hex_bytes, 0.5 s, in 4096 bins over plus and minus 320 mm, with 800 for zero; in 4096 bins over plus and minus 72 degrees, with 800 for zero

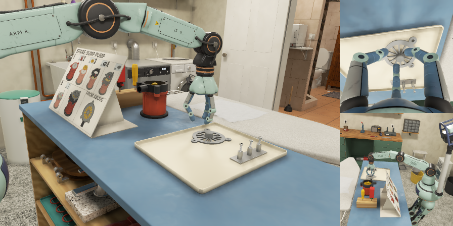R 121 289 859, 0 100 0, 100 0 0, 42, tips 0 -29 146, 25 14 146, -25 14 146. Base. Camera 358, 1 31 95, 100 -4 0

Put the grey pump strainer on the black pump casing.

800800800800800800B3E800800800800800800800800800806710800
